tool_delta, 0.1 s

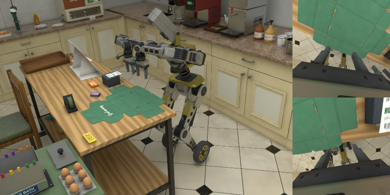R -192 849 2072, 4 100 -6, -56 7 83, 70. L -95 797 1853, -1 100 2, -70 -2 72, 70. Base. Camera 1781, -4 46 88, 100 8 0

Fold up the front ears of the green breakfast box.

R500486546501500500481 L494456537498500506475 B500500500
